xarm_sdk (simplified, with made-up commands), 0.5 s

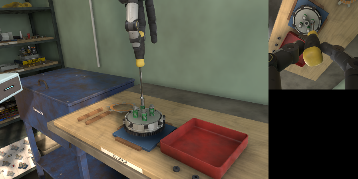R 698 27 308, 0 0 -100, 20 98 0, 25, tips 0 -26 175, 30 100 175, 0 23 178, -30 95 176. Camera 723 -590 371, -7 94 -32, 100 5 -7
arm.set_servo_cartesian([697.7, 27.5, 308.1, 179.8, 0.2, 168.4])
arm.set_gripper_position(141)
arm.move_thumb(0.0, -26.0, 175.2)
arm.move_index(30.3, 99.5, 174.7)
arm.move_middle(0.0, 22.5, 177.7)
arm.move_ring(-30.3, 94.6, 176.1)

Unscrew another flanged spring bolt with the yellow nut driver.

arm.set_servo_cartesian([696.6, 27.8, 308.0, 179.9, 0.2, 219.0])
arm.set_gripper_position(59)
arm.move_thumb(0.0, -13.0, 170.7)
arm.move_index(30.3, 99.1, 174.9)
arm.move_middle(0.0, 0.7, 169.2)
arm.move_ring(-30.3, 94.2, 176.3)
